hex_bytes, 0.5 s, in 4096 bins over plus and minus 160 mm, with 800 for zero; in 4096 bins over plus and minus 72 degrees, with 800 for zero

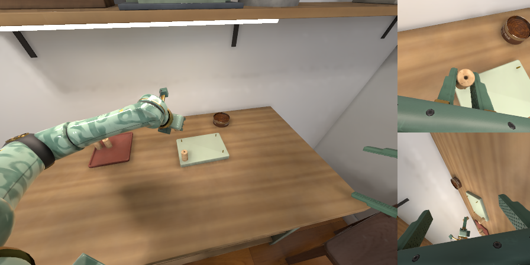R 399 316 192, -42 46 78, -3 85 -52, 110. L -88 387 459, 20 75 63, 95 1 -31, 22. Base. Head 19 43. Camera 496, 0 68 73, 100 0 0

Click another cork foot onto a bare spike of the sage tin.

800800800800800800000889D93984718808904E32800800800800800
